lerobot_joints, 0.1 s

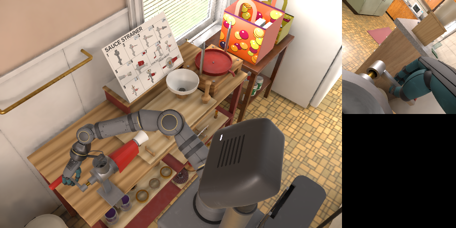R joints 15 65 63 74 -17 48 -65, 512 293 169, -1 10 -99, -3 99 10, 5, tips 13 29 104, 18 47 105, 4 48 105. Torso joints 554. Base. Camera -102 424 1220, 42 -47 -78, -74 -67 1
{"j1.pos": 15.4, "j2.pos": 64.5, "j3.pos": 62.8, "j4.pos": 73.8, "j5.pos": -16.8, "j6.pos": 48.0, "j7.pos": -64.7, "grip.pos": 6, "thumb_x.pos": 12.9, "thumb_y.pos": 29.4, "thumb_z.pos": 103.9, "index_x.pos": 17.8, "index_y.pos": 46.7, "index_z.pos": 105.3, "middle_x.pos": 4.2, "middle_y.pos": 47.6, "middle_z.pos": 105.2, "t1.pos": 553.6, "forward.pos": 0.0, "left.pos": 0.0, "turn_left.pos": 0.0}

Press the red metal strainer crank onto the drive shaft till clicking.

{"j1.pos": 17.2, "j2.pos": 63.8, "j3.pos": 62.9, "j4.pos": 75.6, "j5.pos": -16.6, "j6.pos": 47.2, "j7.pos": -64.4, "grip.pos": 0, "thumb_x.pos": 13.9, "thumb_y.pos": 43.3, "thumb_z.pos": 98.5, "index_x.pos": 16.8, "index_y.pos": 37.2, "index_z.pos": 101.3, "middle_x.pos": 4.2, "middle_y.pos": 41.7, "middle_z.pos": 102.2, "t1.pos": 553.7, "forward.pos": 0.1, "left.pos": 0.3, "turn_left.pos": 0.0}
